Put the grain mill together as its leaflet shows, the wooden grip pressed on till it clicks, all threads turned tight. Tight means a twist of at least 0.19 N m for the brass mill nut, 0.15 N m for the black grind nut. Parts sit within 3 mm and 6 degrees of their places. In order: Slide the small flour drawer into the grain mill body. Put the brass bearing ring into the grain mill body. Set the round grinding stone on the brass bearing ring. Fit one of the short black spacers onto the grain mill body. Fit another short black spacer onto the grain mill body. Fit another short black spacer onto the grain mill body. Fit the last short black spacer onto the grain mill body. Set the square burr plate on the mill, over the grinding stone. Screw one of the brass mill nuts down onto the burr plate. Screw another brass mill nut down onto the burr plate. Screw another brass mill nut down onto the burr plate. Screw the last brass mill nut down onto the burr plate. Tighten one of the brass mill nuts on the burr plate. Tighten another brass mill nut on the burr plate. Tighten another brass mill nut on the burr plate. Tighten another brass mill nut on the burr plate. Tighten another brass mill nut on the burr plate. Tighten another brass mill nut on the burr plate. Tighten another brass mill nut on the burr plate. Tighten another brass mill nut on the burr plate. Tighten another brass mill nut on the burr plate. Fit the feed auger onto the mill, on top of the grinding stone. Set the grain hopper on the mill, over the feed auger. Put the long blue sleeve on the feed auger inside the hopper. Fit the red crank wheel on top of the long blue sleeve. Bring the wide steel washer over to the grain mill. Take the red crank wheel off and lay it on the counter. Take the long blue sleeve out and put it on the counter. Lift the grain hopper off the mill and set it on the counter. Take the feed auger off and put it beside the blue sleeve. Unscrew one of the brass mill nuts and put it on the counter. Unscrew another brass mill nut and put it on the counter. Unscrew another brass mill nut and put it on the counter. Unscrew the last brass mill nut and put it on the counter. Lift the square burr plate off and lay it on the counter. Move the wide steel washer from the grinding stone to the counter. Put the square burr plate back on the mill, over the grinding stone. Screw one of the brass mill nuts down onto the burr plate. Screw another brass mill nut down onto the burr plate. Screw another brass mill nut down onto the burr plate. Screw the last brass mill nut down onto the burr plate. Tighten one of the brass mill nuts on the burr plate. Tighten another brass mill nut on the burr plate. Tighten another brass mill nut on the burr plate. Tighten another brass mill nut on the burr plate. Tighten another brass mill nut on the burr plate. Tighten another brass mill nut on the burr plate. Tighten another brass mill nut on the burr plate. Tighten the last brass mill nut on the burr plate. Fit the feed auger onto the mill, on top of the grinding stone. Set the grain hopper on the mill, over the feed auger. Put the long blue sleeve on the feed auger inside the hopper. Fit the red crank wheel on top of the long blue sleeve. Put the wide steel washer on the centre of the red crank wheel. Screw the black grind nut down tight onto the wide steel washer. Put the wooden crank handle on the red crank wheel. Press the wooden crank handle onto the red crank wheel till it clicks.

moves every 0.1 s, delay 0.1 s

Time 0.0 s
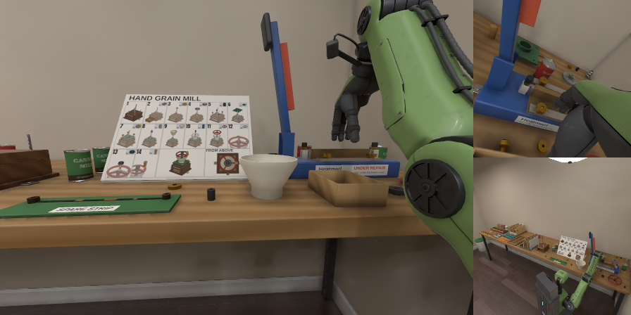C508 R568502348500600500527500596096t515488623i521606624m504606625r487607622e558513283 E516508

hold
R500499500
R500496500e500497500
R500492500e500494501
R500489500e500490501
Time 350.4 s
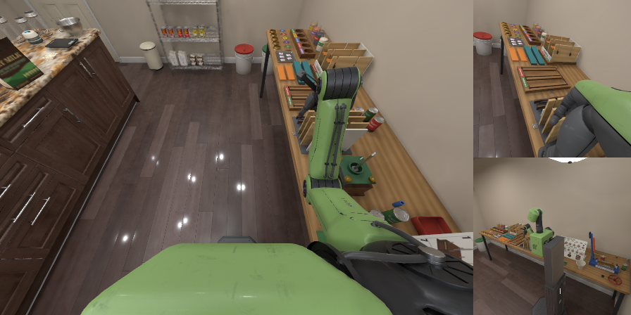C558 R565601363480597517566500575022t515521624i515572625m506544574r490540566e566613290 E500558

B463501463
B455502457
B447502450
R500499499 B441503444
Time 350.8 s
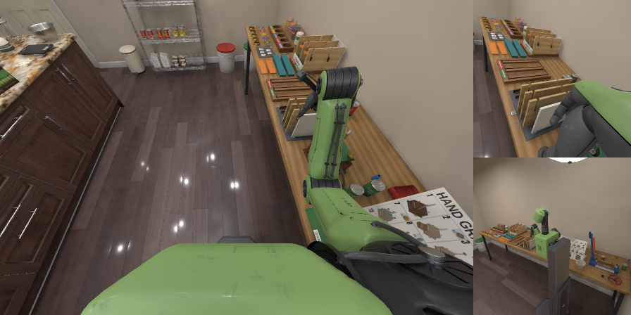C558 R565601363480596517566500575022t515521624i515572625m506544574r490540566e564613296 E500558

B436504439
B433504435
B430504434
R499499499500500500500 B428504433
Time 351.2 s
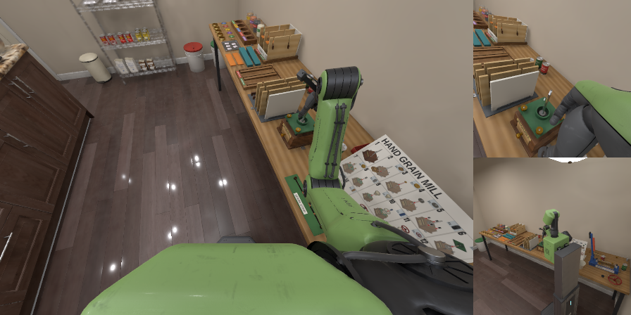C558 R565601364480596518566500575022t515521624i515572625m506544574r490540566e564613297 E500558

B429505432
B430505433
B433504437
B437504443
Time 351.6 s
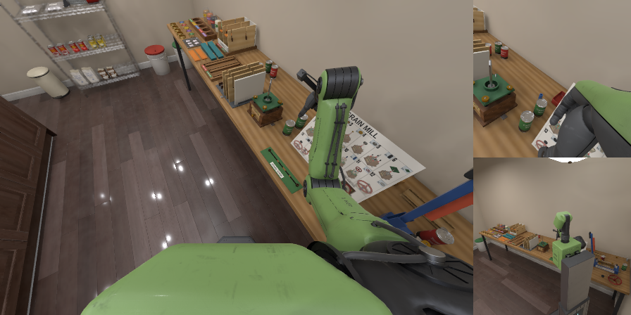C558 R565601364480596518566500575022t515521624i515572625m506544574r490540566e564613297 E500558

B443503446
B450503452
B457502460
B465502467
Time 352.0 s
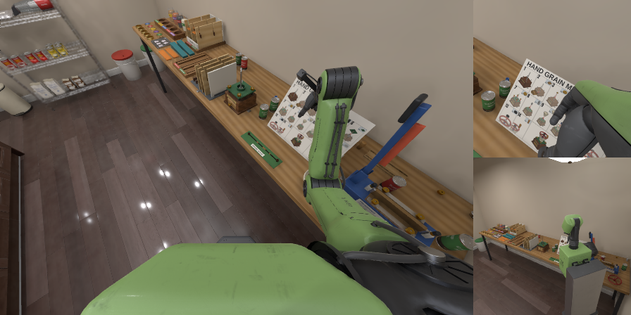C558 R565601364480596518566500575022t515521624i515572625m506544574r490540566e566613293 E500558

R499501502 B474501477
B484501485
R498501503
R499502504 B499501492
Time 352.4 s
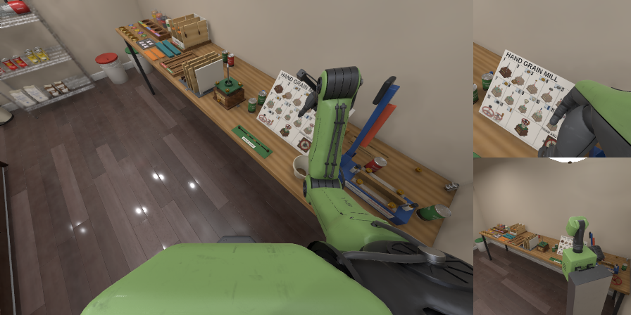C558 R565600364480596518566500575022t515521624i515572625m506544574r490540566e566613293 E500558

B501501484
B500501471
B500501460
R501499497 B500501450
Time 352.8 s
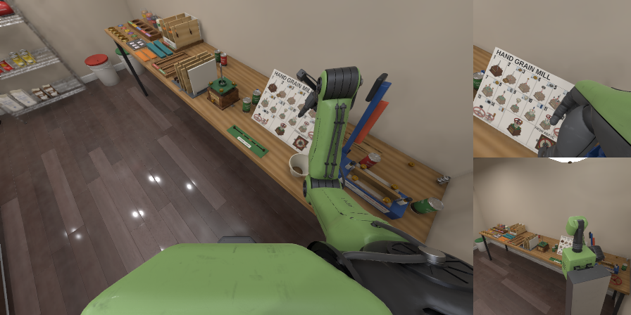C558 R565601363480596517566500575022t515521624i515572625m506544574r490540566e565613292 E500558

R501499499 B500501442
B500501435
R500500500 B500501429
B500501424
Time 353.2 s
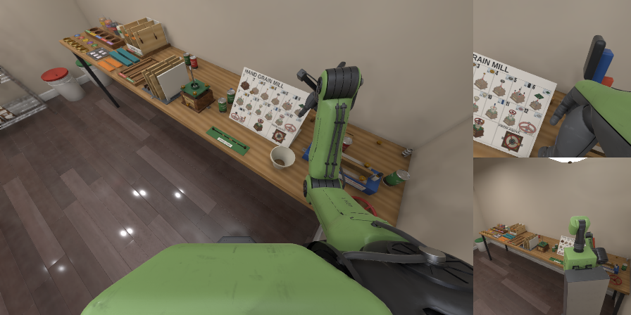C558 R565601363480597517566500575022t515521624i515572625m506544574r490540566e566613292 E500558

B500501421
B501501419
R500500500 B501501418
B501501418
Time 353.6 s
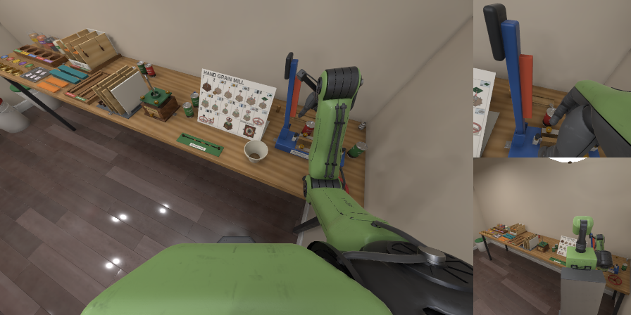C558 R565601363480596517566500575022t515521624i515572625m506544574r490540566e564613294 E500558

B500501421
B501501426
B501501432
B501501438
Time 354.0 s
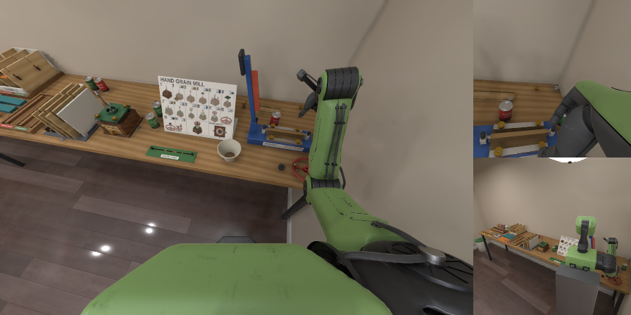C558 R565601364480596518566500575022t515521624i515572625m506544574r490540566e566613292 E500558

R499500501 B500501446
B501501456
B501501467
B501501477
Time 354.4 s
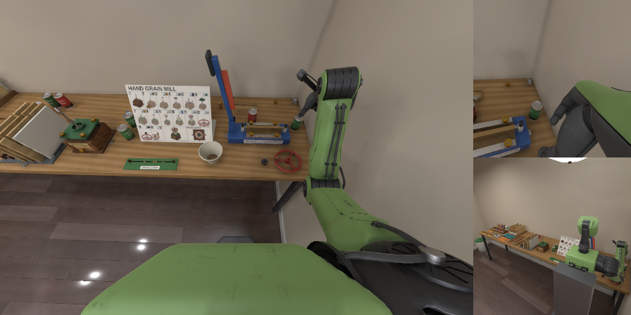C558 R565601364480596518566500575022t515521624i515572625m506544574r490540566e565613293 E500558

R499500501 B500501487
R498500501 B504501496
B513501501
B525501499
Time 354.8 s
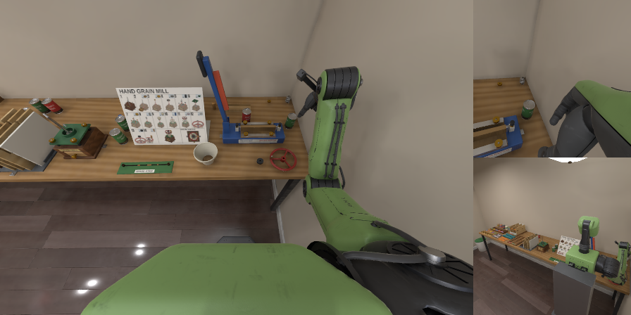C558 R564601364480596518566500576022t515521624i515572625m506544574r490540566e566613292 E500558

B537501493
B547500489
B555500489
B561499489
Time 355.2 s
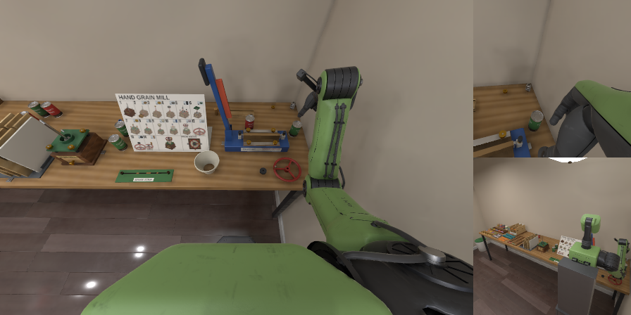C558 R565601364480596518566500575022t515521624i515572625m506544574r490540566e566613289 E500558

B566499490
B567498491
B566498493
B563498494
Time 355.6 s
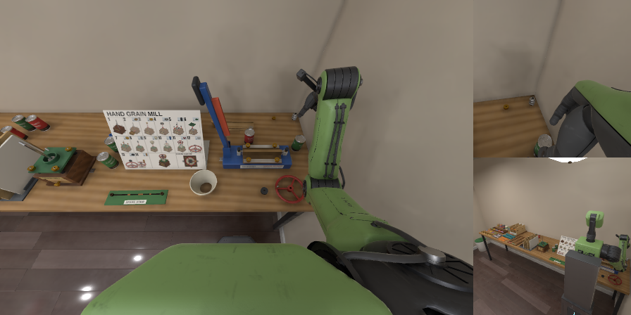C558 R565601364480596517566500575022t515521624i515572625m506544574r490540566e566613288 E500558

B557498496
B549498497
B539498499
B528498500
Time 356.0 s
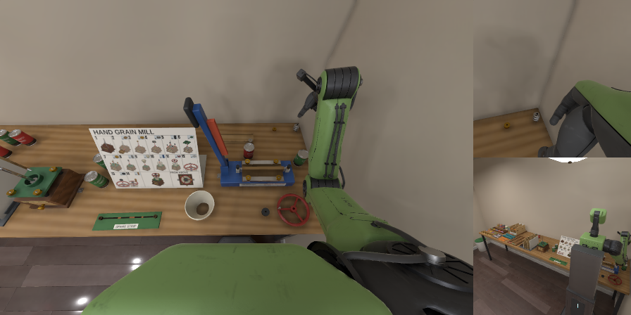C558 R565601363480596517566500575022t515521624i515572625m506544574r490540566e566613291 E500558

B516498502
B505498505
B500498515
B499498528
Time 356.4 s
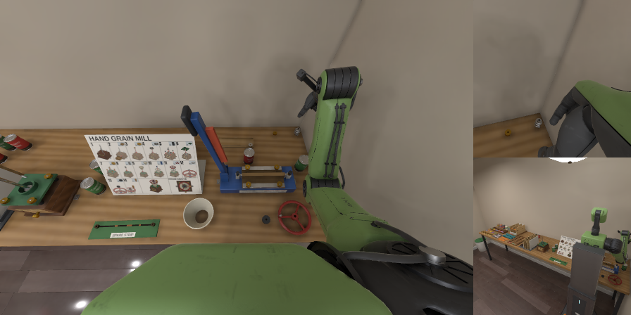C558 R565601363480596517566500575022t515521624i515572625m506544574r490540566e566613291 E500558

B500498543
R498501503 B500498555
R498501503500500500500 B500498565
B500498572
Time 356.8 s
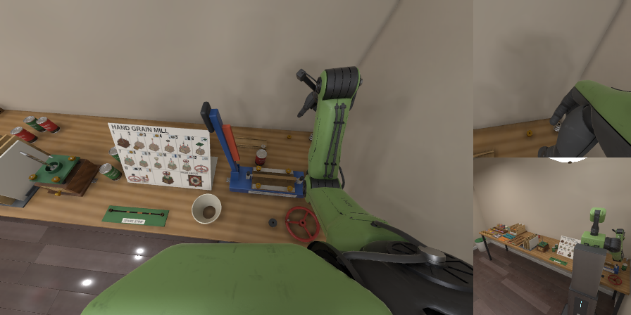C558 R564601364480596517565500576022t515521624i515572625m506544574r490540566e567613290 E500558

B500498575
B500498575
B501498572
R500500500 B501498565
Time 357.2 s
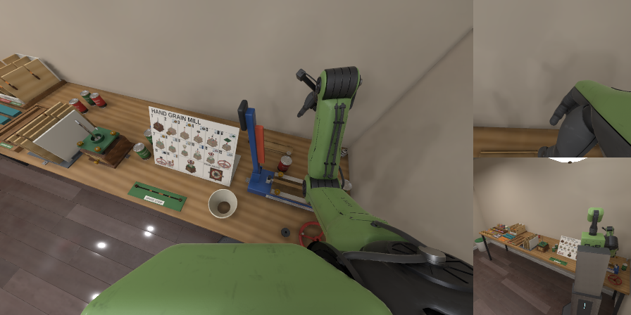C558 R564601364480596518565500576022t515521624i515572625m506544574r490540566e568613290 E500558

B501498557
B500498545
B500498531
R501499499 B501498516
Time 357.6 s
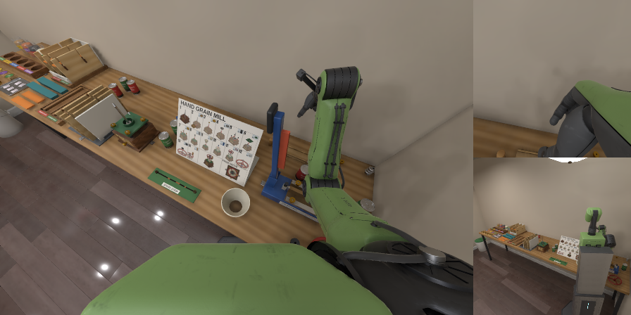C558 R564601364480596518565500576022t515521624i515572625m506544574r490540566e566613292 E500558

R502500499
hold
hold
hold
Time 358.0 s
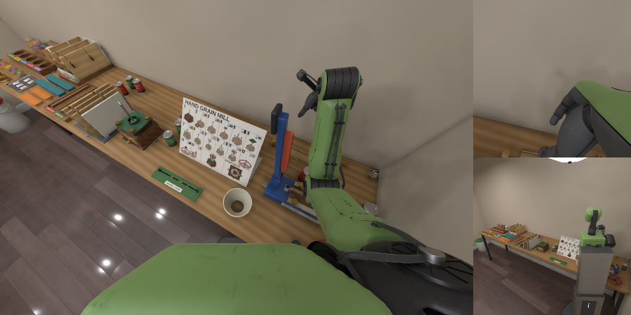C558 R565601364480596518566500575022t515521624i515572625m506544574r490540566e566613292 E500558

hold
hold
hold
R510511506499504500500t500499500i500501500 B500500500
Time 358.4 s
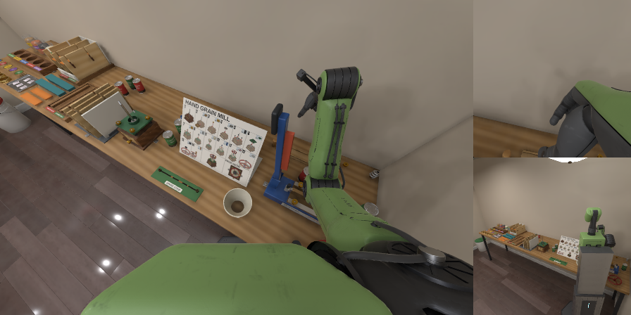C558 R565601364480596518566500575022t515521624i515572625m506544574r490540566e566613292 E500558

R521523512498508501500
R529533514497511501500
R533536513498512501500
R536537510498512501500
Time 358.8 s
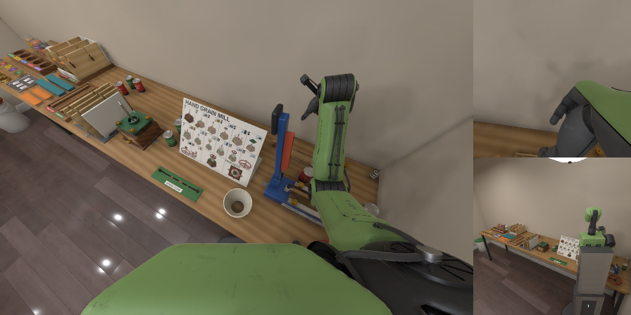C558 R573611368481597517574503567023t515520624i515573625m506544574r490540566e570614289 E500558

R537536507499512500500
R537536504499512500500
R537536501499512500500
R539535499499512500500
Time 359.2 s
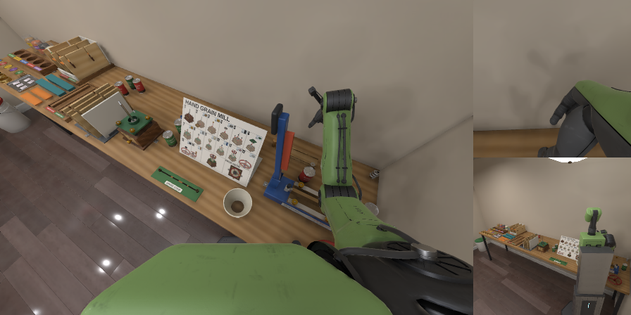C558 R591628372483597518586506551023t515520624i515573625m506544574r490540566e578615284 E500558

R539534497499511500500
R539533494499511499500
R540533490500511499500
R540532488500511499500
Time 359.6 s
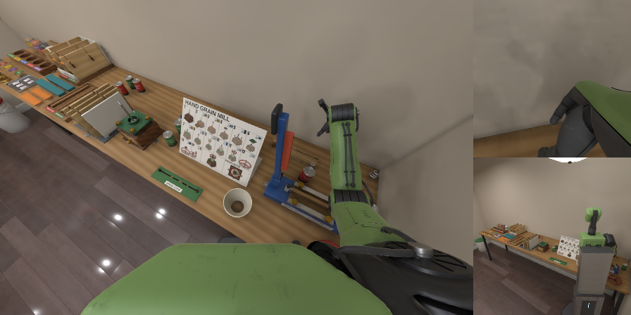C558 R607643370486597519593506537023t515520624i515573625m506544574r490540566e584614279 E500558

R540531486500511499500
R540529484500510498500
R540528482500510498500
R540526480500510498500
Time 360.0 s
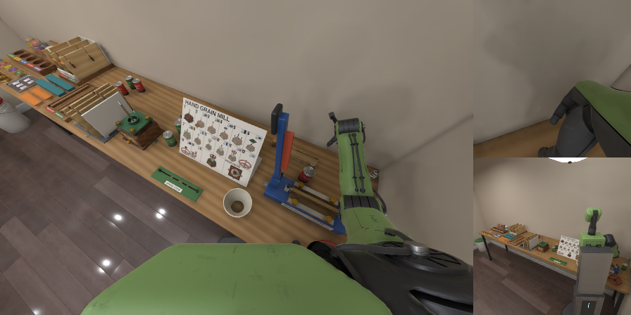C558 R622654365491597520597504524023t515520624i515573625m506544574r490540566e588614276 E500558

R540524479500510498500
R538522477501509498500
R535520477501509498500
R529516480501507498500
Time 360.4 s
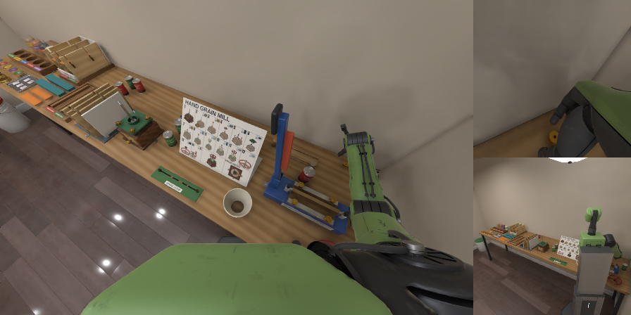C558 R640666355496597522600502509023t515520624i515573625m506544574r490540566e594612271 E500558

R523511484500505498500
R512505490500503499500
R504501496
hold
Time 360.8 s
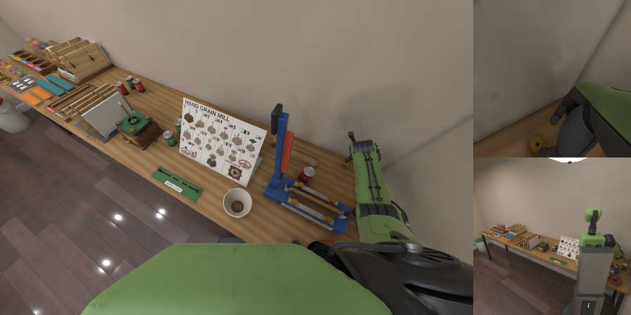C558 R646669351499597523600500504023t515520624i515573625m506544574r490540566e596611269 E500558

hold
R499512504500495500500
R499525507500490500500
R499530506500489500500
R500524503500492500500
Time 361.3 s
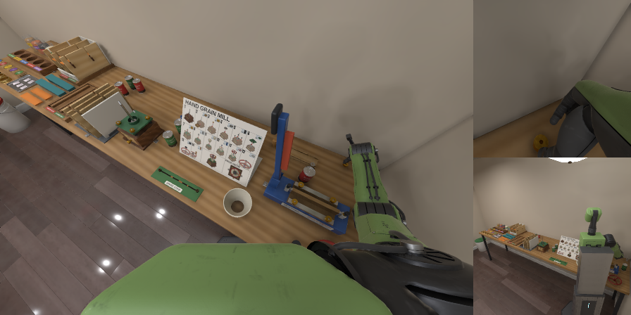C558 R646674352497597522599500511023t515520624i515573625m506544574r490540566e595612271 E500558

R500513501500496500500
hold
hold
hold
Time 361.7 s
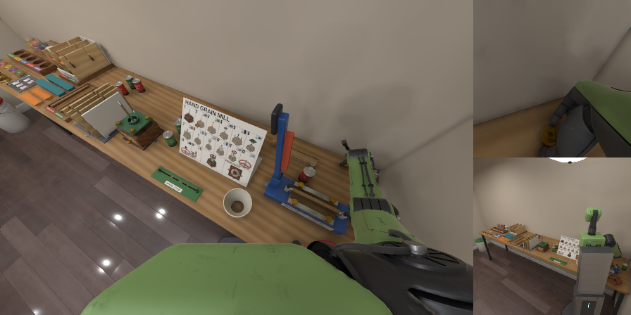C558 R646681353496597522598500518023t515520624i515573625m506544574r490540566e593612273 E500558

Rt501504500i500497500
Rt501505500i500496500
Rt500505500i500496500
Rt500504500i500496500
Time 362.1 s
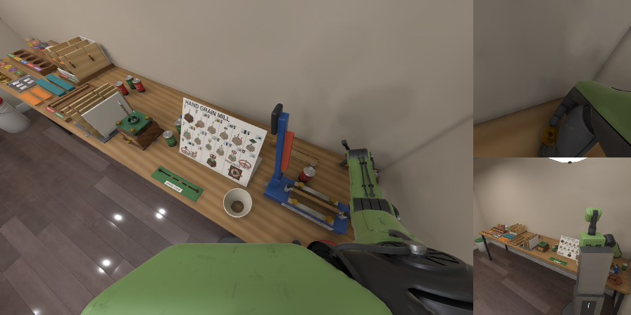C558 R646680353496597522598500518018t515524624i515570625m506544574r490540566e593612273 E500558

Rt500504500i500496500
Ri500496500
Rt500504500i500496500
Rt500504500i500496500
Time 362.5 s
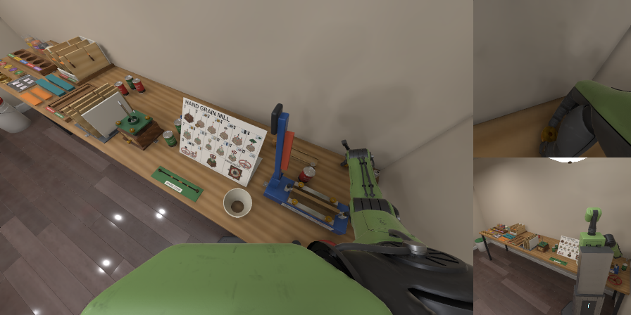C558 R646680353496597522598500518012t515528624i515566625m506544574r490540566e593612273 E500558

Rt500504500i500496500
Rt500502499i500497499
Rt500506498i501493498m500500498r500500499
Rt501510497i502489497m500500497r500500497
Rt501511497m500500497
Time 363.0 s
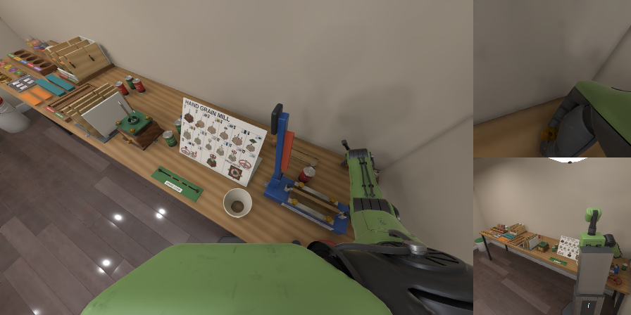C558 R646680353496597522598500518009t515530624i515564625m507544573r490540565e593612273 E500558

Rt501511497m500500497r500500497
Ri501490497m500500497r500500497
Rm500500497
Rm500500497r500500497
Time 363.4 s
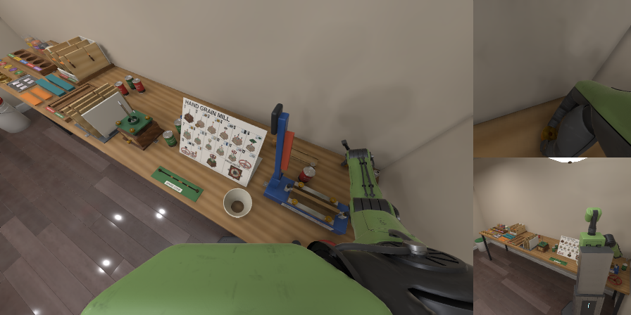C558 R646680353496597522598500518009t515530624i516563625m507544569r490540562e593612273 E500558

R500499500
R499490500500502500500m500500497r500501497
R499482500500505500500
R500486500m500500497
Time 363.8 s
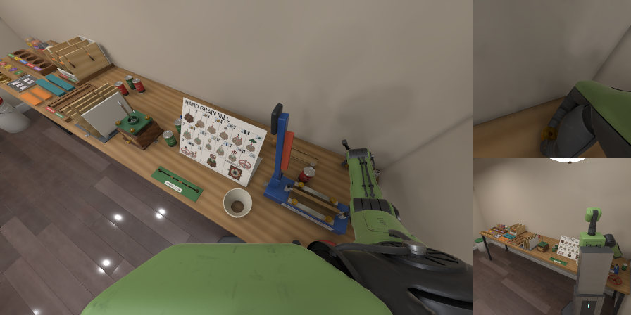C558 R646678353496597522599500516009t515530624i515563625m507544566r490541558e594612272 E500558

R500495500m500501498r500501499
R500499500
hold
R500499500r500501499
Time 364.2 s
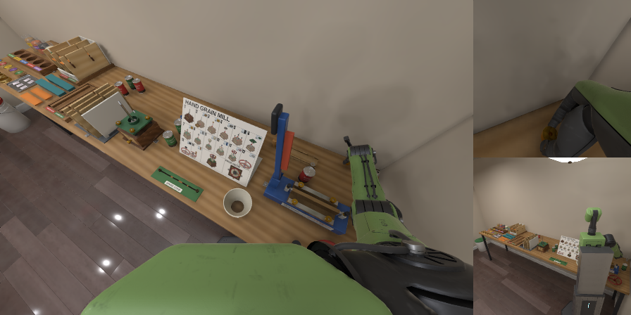C558 R646676353497597522599500514009t515530624i515563625m507545563r490542557e594612272 E500558

R500495500e500495501
R500487500e500487501
R500478500e500480500
R499473500e501477499
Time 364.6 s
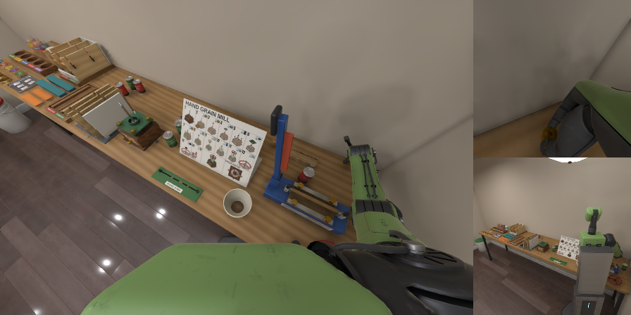C558 R646675353497597522599500514009t515530624i515563625m507545563r490543556e594612272 E500558

R500471499e501477498
R500473499e501477499
R500478499e500477500
R500486500e498480502
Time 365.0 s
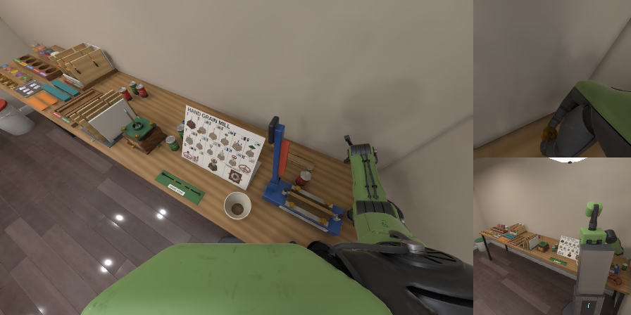C558 R646674353497597522599500513009t515530624i515563625m507545563r490543556e595610271 E500558

hold
hold
hold
hold
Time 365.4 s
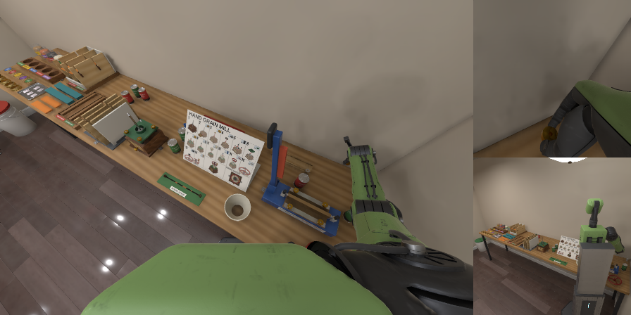C558 R646676353497597522599500514009t515530624i515563625m507545563r490543556e594612272 E500558

hold
R494484503500502500500
R487470508500504501500
R474469516500499501500
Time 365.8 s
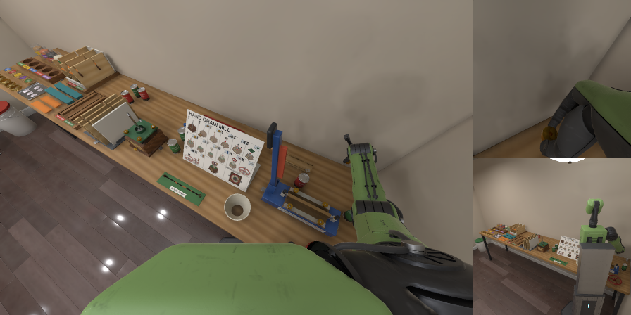C558 R644670355497597522599500511009t515530624i515563625m507545563r490543556e595612271 E500558

R462477523500492502500
R455481527501489502500
R454481527501488502500
R453479524501488502500
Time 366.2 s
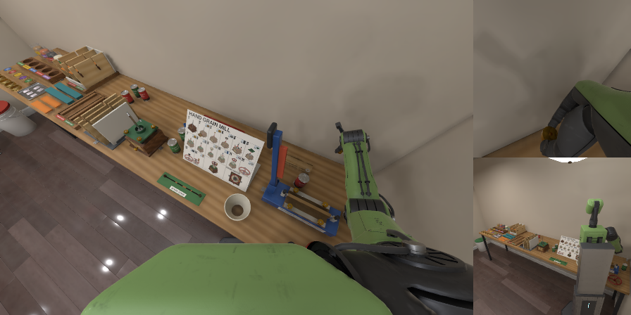C558 R629662363493597523598502522009t515530624i515563625m507545563r490543556e591613273 E500558

R453477522502487501500
R453475520502487501500
R454474518502488501500
R453472516502488501500
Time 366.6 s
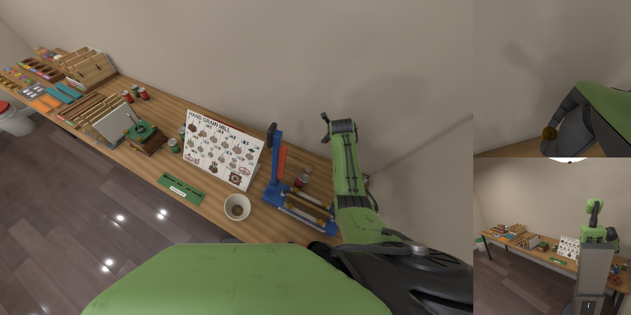C558 R610652372487596523592503539009t515530624i515563625m507545563r490543556e585616277 E500558

R453472514502487501500
R454470511503487500500
R455468509504487500500
R455466506504487500500
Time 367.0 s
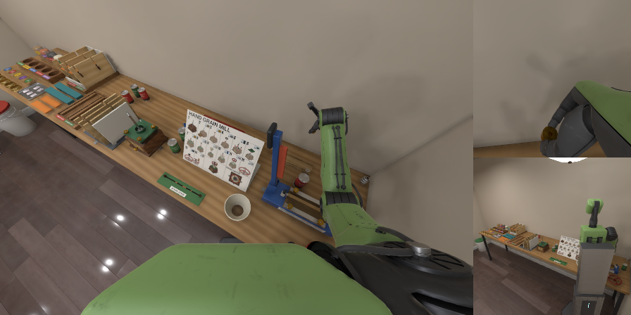C558 R591639376482596524583502556009t515530624i515563625m507545563r490543556e577617280 E500558

R455465504504487500500
R456464501504487499500
R457463498504487499500
R459462495505487499500
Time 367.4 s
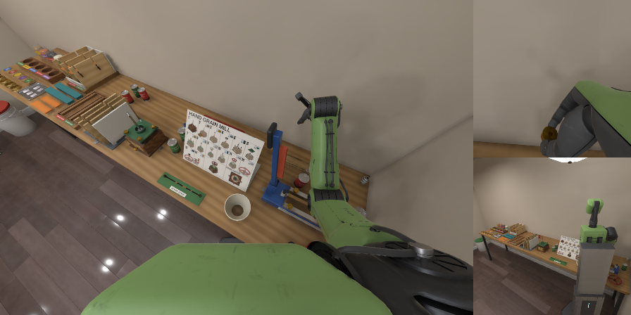C558 R573624377479594526571497570009t515530624i515563625m507545563r490543556e569618283 E500558

R460462493505487499500
R461461490506487498500
R461460487506487498500
R463461483507487498500
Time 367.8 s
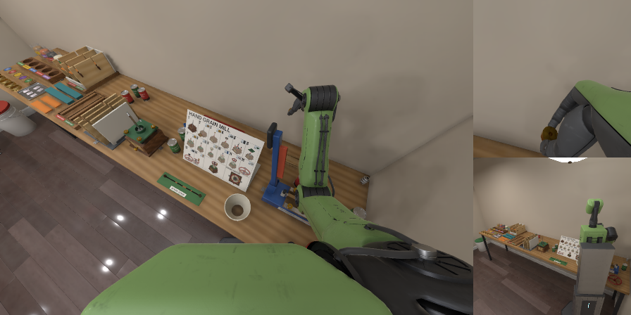C558 R554606373476592530555488583009t515530624i515563625m507545563r490543556e558618287 E500558

R465461480507487498500
R466461477508487497500
R468461474508487497500
R470463471509488497500
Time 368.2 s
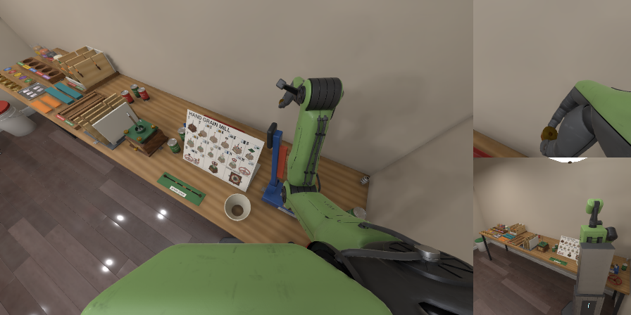C558 R541589363474590536538475589009t515530624i515563625m507545563r490543556e548617290 E500558

R472464469509488496500
R476468469509489496500
R481473471508490496500
R488484482505494498500
